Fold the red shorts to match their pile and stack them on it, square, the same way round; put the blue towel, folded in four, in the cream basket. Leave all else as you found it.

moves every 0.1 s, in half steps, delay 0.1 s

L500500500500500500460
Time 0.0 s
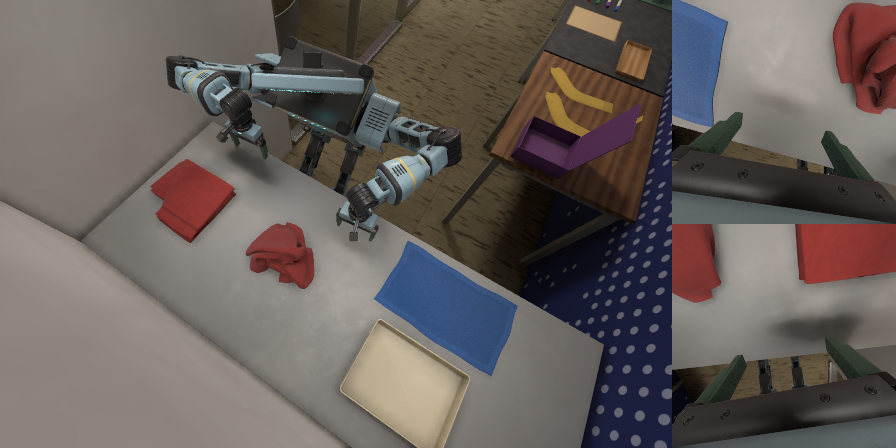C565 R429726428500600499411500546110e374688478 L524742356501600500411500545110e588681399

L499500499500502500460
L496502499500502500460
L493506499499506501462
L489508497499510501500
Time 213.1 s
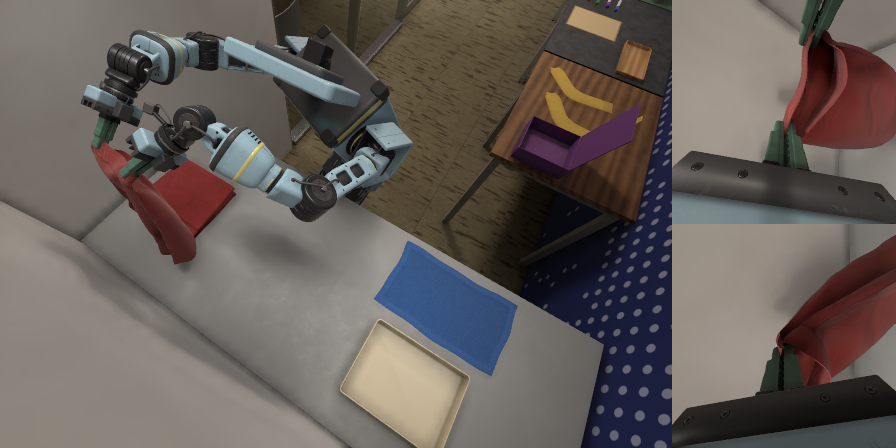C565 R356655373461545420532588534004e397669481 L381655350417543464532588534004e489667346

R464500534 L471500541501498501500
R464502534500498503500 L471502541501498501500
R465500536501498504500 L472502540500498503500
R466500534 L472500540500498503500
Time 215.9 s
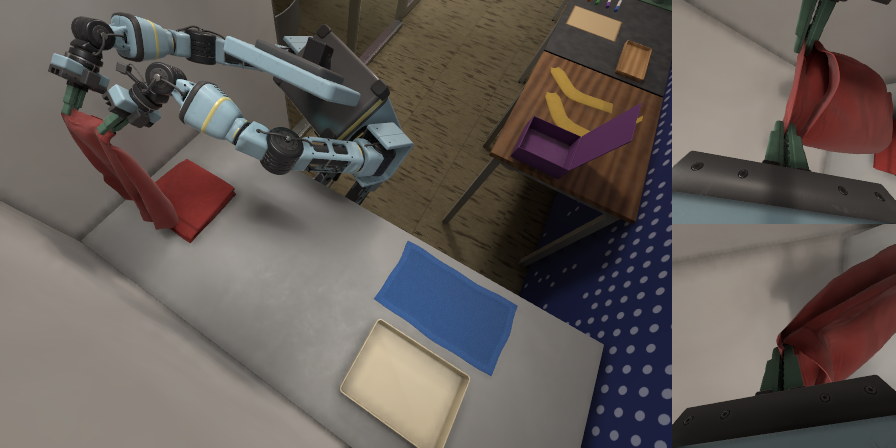C565 R329657400466547418526588539004e392673492 L358656382418541461526588539004e469664378

hold
hold
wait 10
R500504503 L501504501501500499500
R501512504503502500500 L503512503
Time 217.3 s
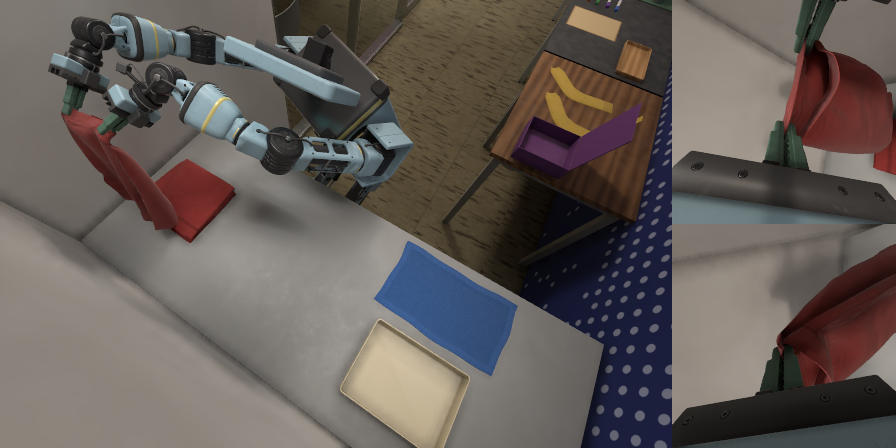C565 R329657400466547418526588539004e392673492 L358656382418541461526588539004e469664378

R503524508504502499500 L504524507503500497500
R506534511507500496500 L507534510507500496500
R509544517510500496500 L510542515510500493500
R513548521511500494500 L514548520511500491500
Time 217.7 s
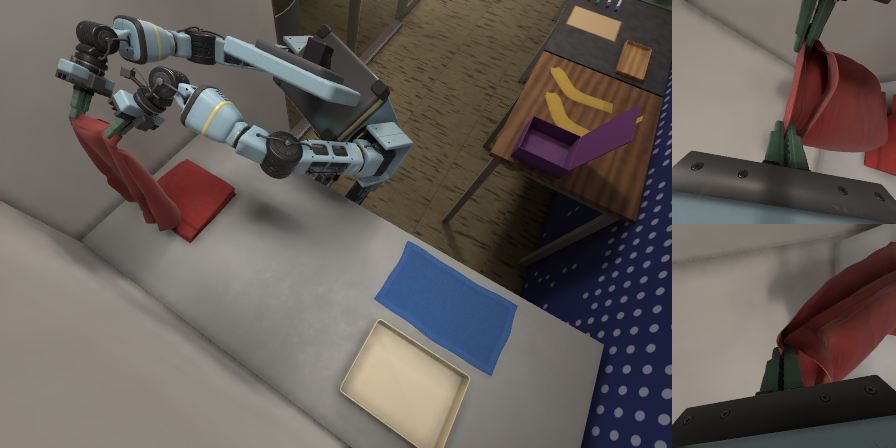C565 R330663402466551421528586543004e391675495 L359662384419545462528586543004e468666376

R514548525513500493500 L519546524514500491500
R519546527515500490500 L522544527514500491500
R524542529515500490500 L526542528515500490500e504508484
R527540535515500490500 L529540531515500490500
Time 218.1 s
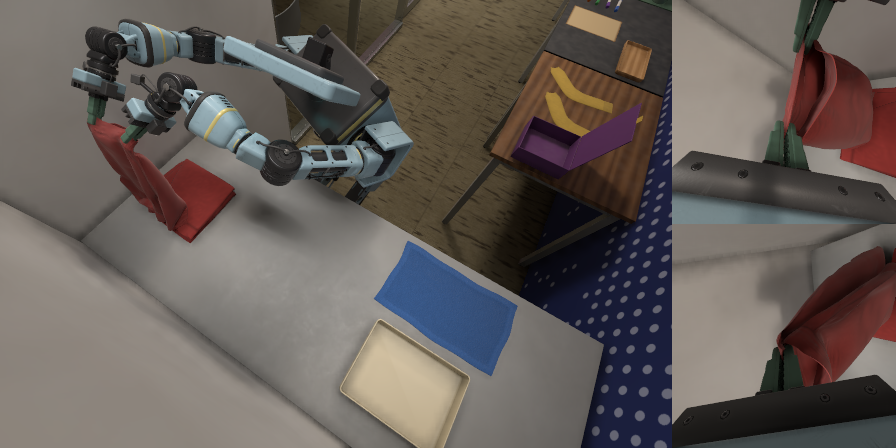C565 R333673407470560426533580551004e389679501 L362672389422554467533579551004e468670373

R532540536515500490500 L532538534514500489500
R533538538515500490500 L533536538514502489500
R536536541515500490500 L537534539515500490500
R539530543515500490500 L540530539514500491500
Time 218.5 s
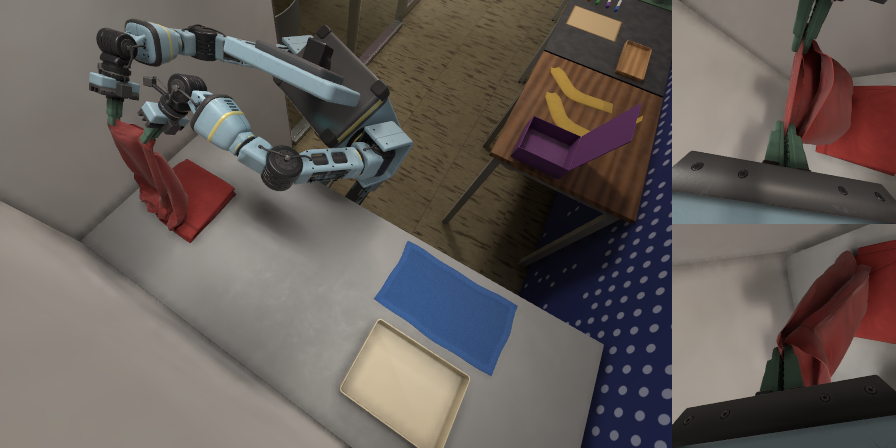C565 R340681415474569433538571559004e388681508 L369681396427563474539571559004e469672370

R537524539514500491500 L537524536511500491500
R532518534513500493500 L531518531511500491500
R523512525508500494500 L523510522508500494500
R514508514506500497500 L514506514
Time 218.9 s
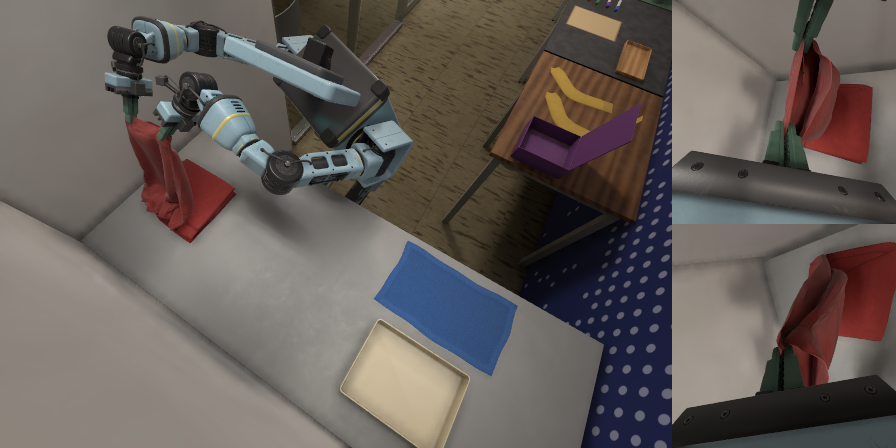C565 R347686422478576439542563565004e388682515 L376685404430569479543563565004e469674368

R507504507 L507502507501500499500
hold
hold
hold
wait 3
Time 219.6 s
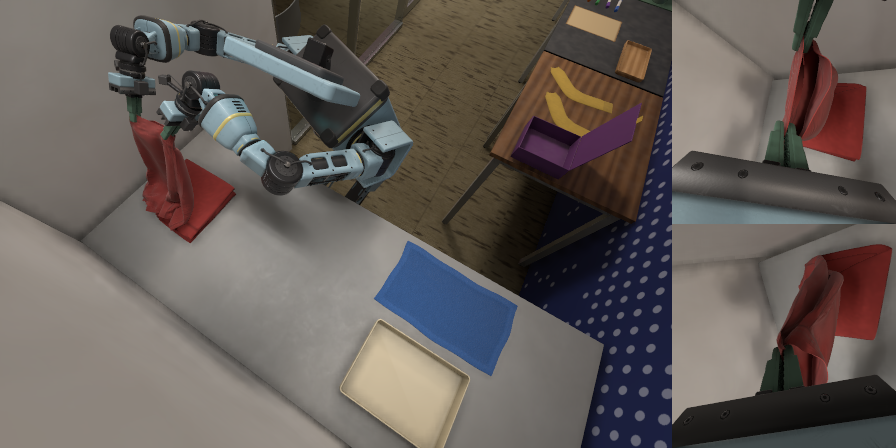C565 R349686424479578441543562566004e388682517 L377686405431570480544562565004e469674368

R501500504501500499500 L504500504503500500500
R506502508504500496500 L509500508506500497500
R513502515508502494500 L513502515508500494500e501494501
R519504524511502494500 L520504522510500493500
R523504531513500493500 L527504529513500493500
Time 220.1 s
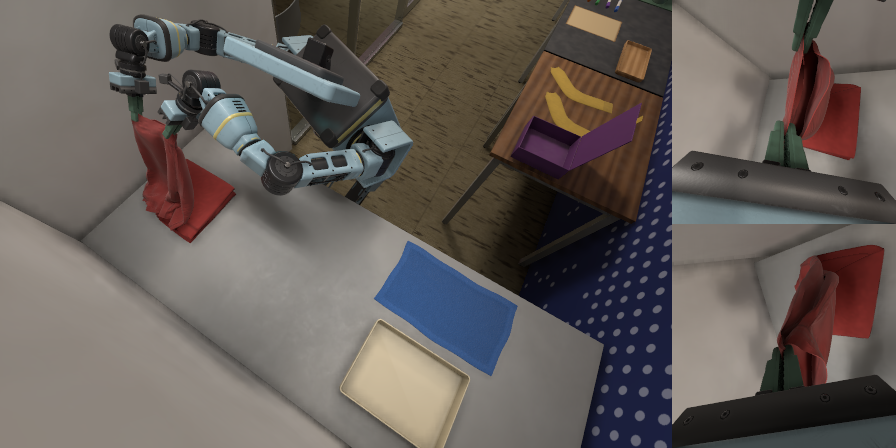C565 R350687425481580443545559567004e388682517 L379686407432572483545559568004e469674368

R527506535515500490500 L529506534515500490500
R529506536517500488500 L529506534517500488500
R527506535517500488500 L530506535517500488500
R527506535517500488500e504486507 L530504535515500490500
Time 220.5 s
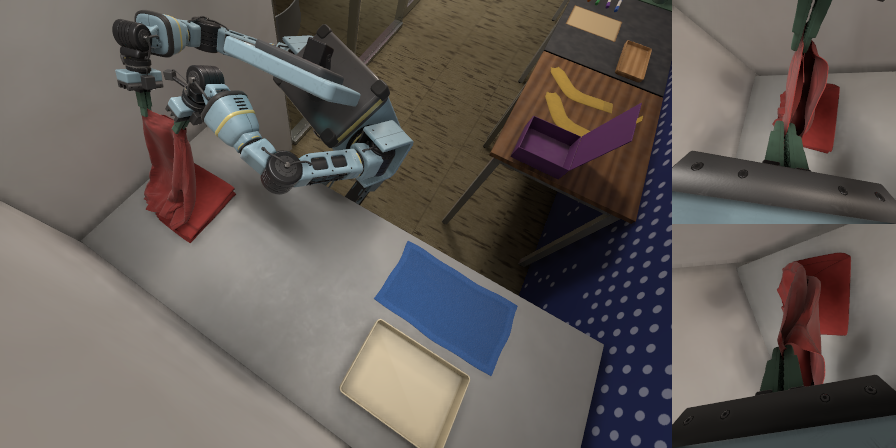C565 R355688432486586451548549573004e389680519 L384688414437577490548548573004e468675368

R530506535517500488500e506486511 L530504535515500490500
R530504535515500490500 L530504535517500488500
R527504535515500490500 L529504534517500488500
R524504532515500490500 L526504531514500491500
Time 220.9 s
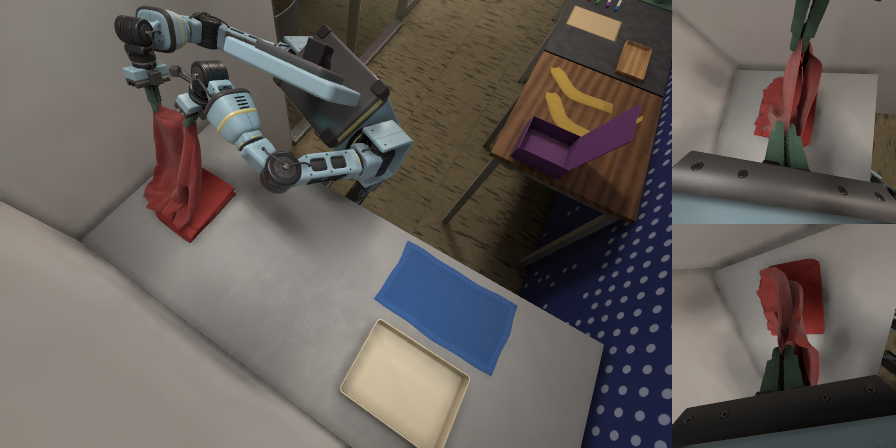C565 R362689440494592462551536578004e390678522 L391689421443582500551535578003e467676369

R523504528514500491500 L523504525511500491500
R516502521508500494500 L517502520508500494500
R510502513506500497500 L510500513506502497500
L506500506
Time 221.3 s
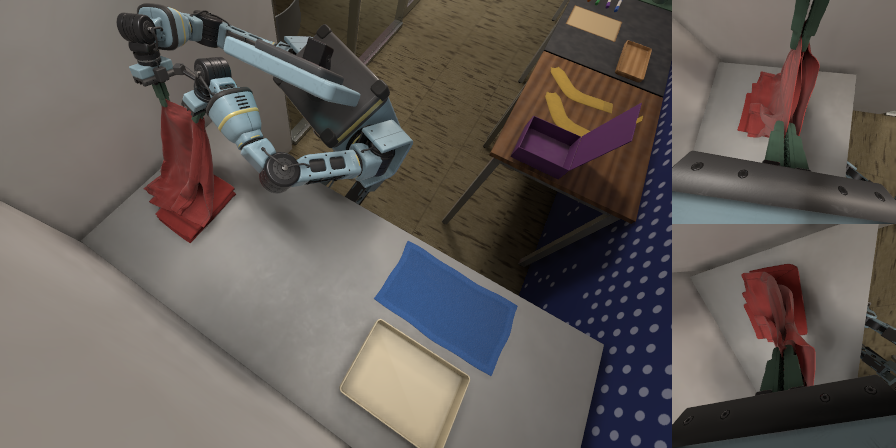C565 R366690446499595470553526581004e390678523 L395690427448585507553526581003e466678370

R500500500501500499500 L503500500501500499500
hold
hold
hold
